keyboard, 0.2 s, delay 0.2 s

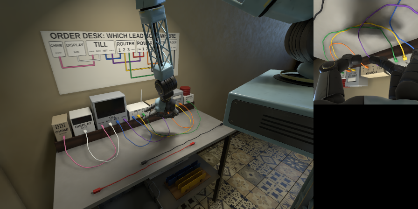R 42 430 794, 1 88 48, -100 -4 8, 17, tips 0 -21 158, 30 125 157, 0 19 160, -30 124 157. Base. Camera 1366, -1 40 92, 100 2 0

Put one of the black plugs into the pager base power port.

> d46 f1 w11 e8 x1
